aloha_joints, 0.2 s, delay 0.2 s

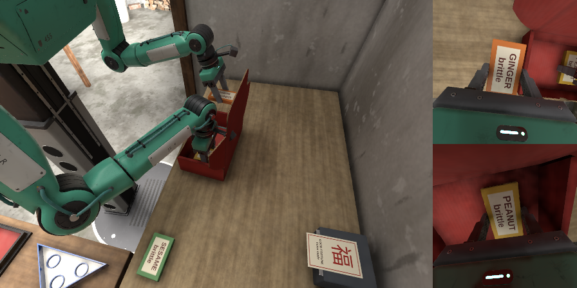R joints 16 13 -56 94 17 -91 66, 424 -23 20, 7 -1 -100, -18 -98 0, 61. L joints -9 4 -10 120 3 -90 0, 444 193 119, 33 -7 -94, -21 -98 0, 60. Torso joints 843. Base. Camera 530 -457 633, -11 62 -78, 99 14 -3
[-0.161, 0.077, -0.176, 2.099, 0.050, -1.575, -0.008, 0.54, 0.286, 0.220, -0.977, 1.643, 0.296, -1.596, 1.150, 0.55, 0.843, 0.000, 0.000, 0.000]

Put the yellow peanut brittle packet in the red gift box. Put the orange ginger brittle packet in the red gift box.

[-0.161, 0.078, -0.176, 2.100, 0.050, -1.575, -0.008, 0.53, 0.285, 0.224, -0.976, 1.668, 0.293, -1.609, 1.153, 0.66, 0.843, 0.000, 0.000, 0.000]
